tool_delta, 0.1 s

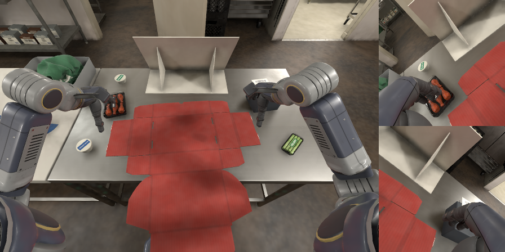R 224 434 371, 0 100 0, 0 0 100, 96, tips 15 -12 123, 21 106 124, 4 106 125, -13 107 122, -28 104 102. L -273 429 347, 0 100 0, 0 0 -100, 96, tips 15 12 123, 21 -106 124, 4 -106 125, -13 -107 122, -28 -104 102. Base. Head 0 55. Camera 604, 0 82 57, 100 0 0

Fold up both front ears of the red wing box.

R500500500500500500500 L500500500500500500500i498500500m500524497r500516501l500505502 B500500500
